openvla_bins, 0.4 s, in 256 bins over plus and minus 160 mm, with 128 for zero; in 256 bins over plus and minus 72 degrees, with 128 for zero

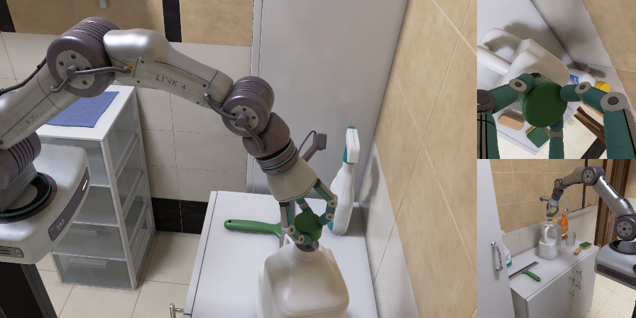R 123 101 689, 48 76 45, 24 37 -90, 37, tips 0 -31 123, 10 6 118, -28 16 123. Camera 835, 2 -79 -61

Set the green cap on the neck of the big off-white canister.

129 145 141 128 128 128 46 128 128 128 128 128 128 128 128 128
